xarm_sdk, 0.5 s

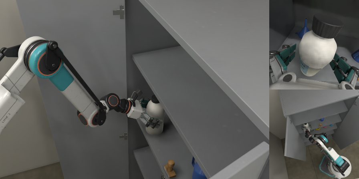R 766 -347 104, 56 -66 -50, -76 -65 0, 119. Camera -158 -683 1050, 70 34 -63, 44 -90 0
arm.set_servo_cartesian([765.6, -346.5, 104.1, -179.7, -60.0, -50.0])
arm.set_gripper_position(844)

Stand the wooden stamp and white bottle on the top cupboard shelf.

arm.set_servo_cartesian([766.4, -346.2, 105.4, -179.8, -60.0, -50.0])
arm.set_gripper_position(493)
